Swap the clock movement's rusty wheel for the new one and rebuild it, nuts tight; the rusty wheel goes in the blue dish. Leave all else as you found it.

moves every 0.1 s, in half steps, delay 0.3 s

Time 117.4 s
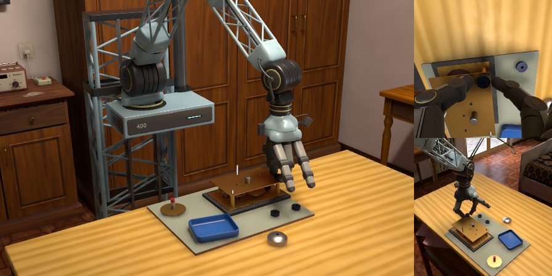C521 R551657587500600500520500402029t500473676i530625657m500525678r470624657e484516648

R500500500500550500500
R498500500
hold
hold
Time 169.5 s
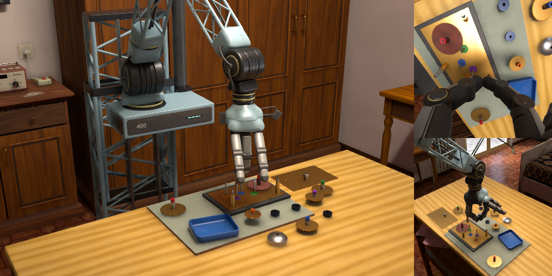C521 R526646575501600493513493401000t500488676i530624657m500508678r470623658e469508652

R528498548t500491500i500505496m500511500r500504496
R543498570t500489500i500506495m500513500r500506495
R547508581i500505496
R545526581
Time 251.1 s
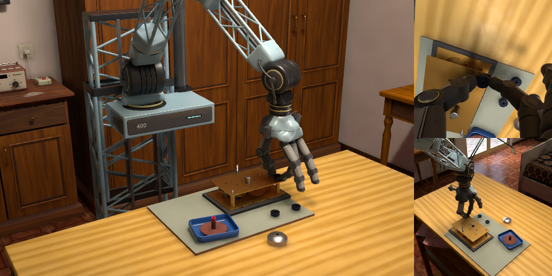C521 R551657587500600500568500427018t500478675i530601674m500519678r470595676e477517641

R500502502500602502500
R500500502500600502500
R500500502500600500500
R500500500500600500500
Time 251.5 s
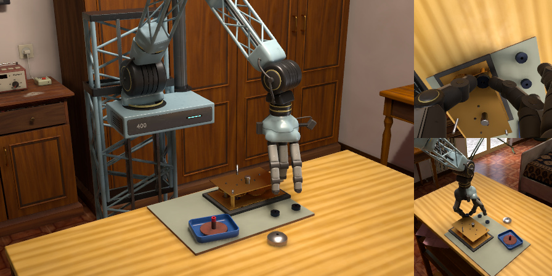C521 R551657587500600500504500400018t500478675i530596676m500520678r470595676e482516646

R500500502500578500500
R502500502500540502500
hold
hold
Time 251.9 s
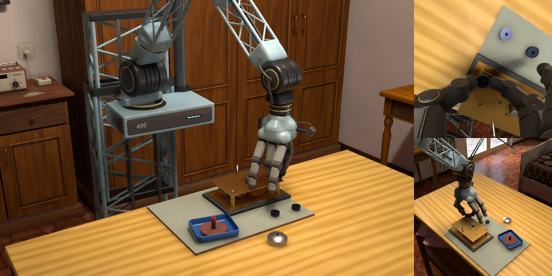C521 R551657587500600500435500424018t500478675i530596676m500520678r470595676e490516653

Rm500488496
R500500502500496500500t500503499m500494498
Rt500499500m500500501
R500500500500494500500m500501500
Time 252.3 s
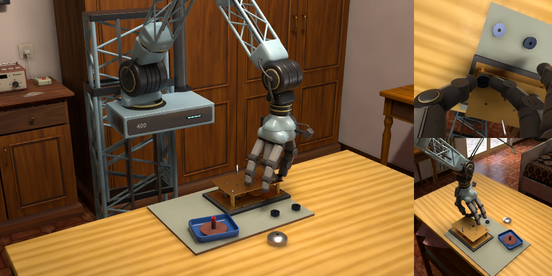C521 R551657587500600500431500427018t500478675i530596676m500520678r470595676e490516654

R500500500500488500500t500499500
R500500500500458500500t500499500m500500499
R498500500500422498500t500498500i500502499m500501499r500502499e470500474
R498498500500402498500t500497500m500502499
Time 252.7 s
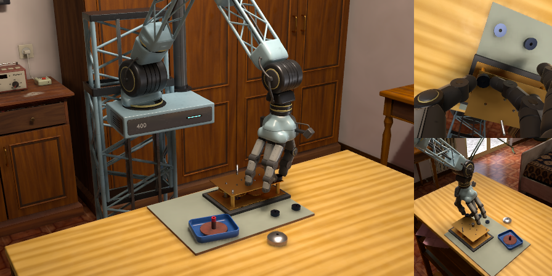C521 R551657588500600500433500426021t500477675i530596676m500522679r470595676e490516654

R498498498500398498500t500498500m500502500
R500500500500398500500
R500500500500398500500t500499500i500511495r500511495
R500500500500398500500i500516491r500519490
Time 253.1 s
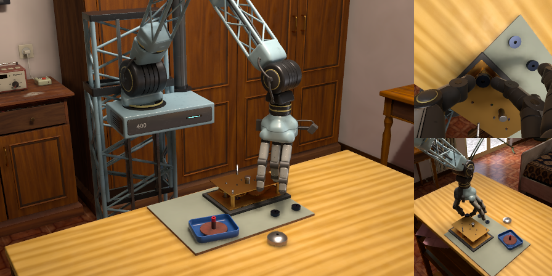C521 R551656587500600500489500401025t500475675i530597675m500524677r470596675e484516649

R500500500500398498500t500499500i500516490r500516490
R500500500500398498500i500514490r500516489
R498500500500400500500t500499500i500512490r500511491
R498498500498400500500i500509493r500509493
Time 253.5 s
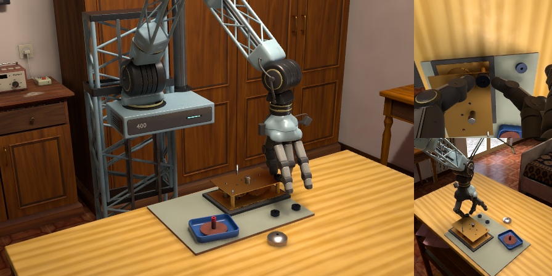C521 R551657587500600500549500413027t500474675i530609669m500524678r470610669e480517645

R500500500498398500500i500506495e465512466
R500500500500398498500r500505496
R500500500500400498500r500503497
R500500500500400500500r500501499
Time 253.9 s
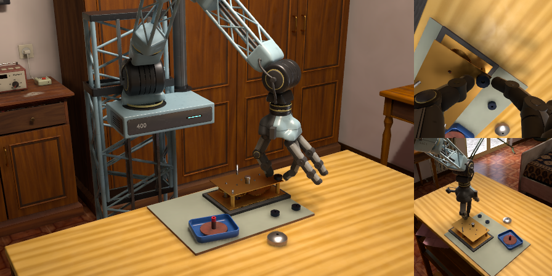C521 R551657587500600500594500465028t500473676i530623658m500524678r470621660e475518639

R500500502500398500500
R500500500500398500500
R498498498498400498500
R500498500498400498500
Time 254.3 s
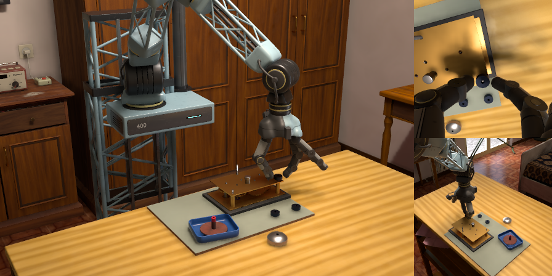C521 R551657588500600500590500543028t500473676i530625657m500524678r470625657e466522630

R500500500500398498500
R500500500500398500500
R500500500498398500500
R500500500498400500500e466532462
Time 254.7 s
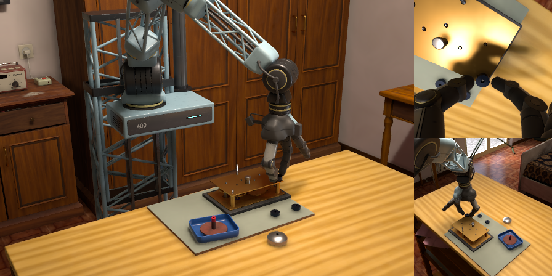C521 R551657587500600500548500588028t500473676i530625657m500524678r470625657e461524626

R500500500498400498500
R498502500500400498500
R500500502500398500500
R500500500498422500500
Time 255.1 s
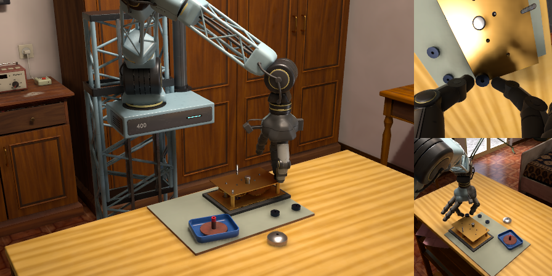C521 R551657587500600500479500598028t500473676i530625657m500524678r470625657e455530618

R500500498498462500500
hold
hold
hold
